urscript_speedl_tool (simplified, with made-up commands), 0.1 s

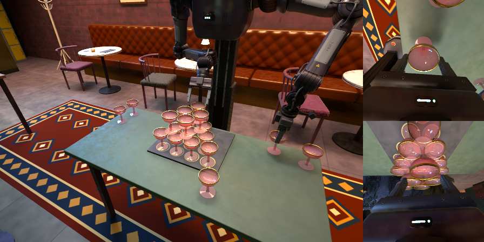R 74 428 870, -21 77 -60, 94 0 -33, 87. L 453 549 725, -10 99 5, -46 0 -89, 79. Base. Camera 1399, -1 53 85, 100 2 0

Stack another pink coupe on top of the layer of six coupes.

right: speedl(in_tool([-0.063, -0.174, -0.084, -0.26, 0.10, -0.31]), a=5)
right: rq_move(32)
left: speedl(in_tool([-0.046, 0.018, -0.140, 0.00, 0.00, 0.00]), a=5)
left: rq_move(91)
set_base([0.000, 0.000, 0.00])
